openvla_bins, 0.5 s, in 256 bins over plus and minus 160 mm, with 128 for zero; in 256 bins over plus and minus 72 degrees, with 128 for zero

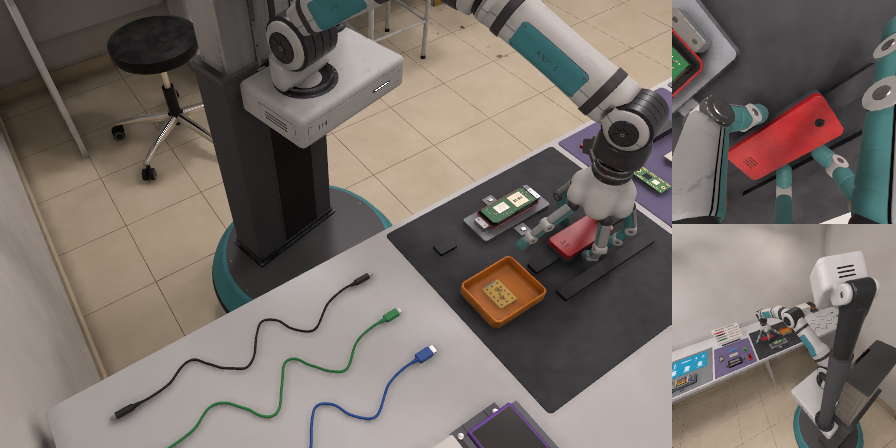R 427 19 999, 4 65 76, 54 62 -56, 62, tips 0 -39 147, 113 -37 129, 23 31 147, -23 31 147, -113 -37 129. Base. Camera 811, -3 -65 -76

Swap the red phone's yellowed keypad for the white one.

128 130 130 128 128 128 91 128 131 128 128 128 128 126 125 128 130 125 128 128 128 128 128 128 128
